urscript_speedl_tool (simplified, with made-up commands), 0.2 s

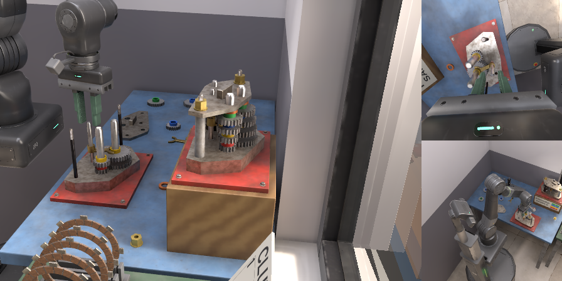R -261 420 963, 1 100 0, -94 1 35, 28. Base. Camera 566, 1 44 90, 100 -3 0

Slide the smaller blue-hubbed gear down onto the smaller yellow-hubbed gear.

speedl(in_tool([-0.061, -0.010, -0.160, -0.03, 0.02, -0.04]), a=5)
rq_move(191)
set_base([0.000, 0.000, 0.00])
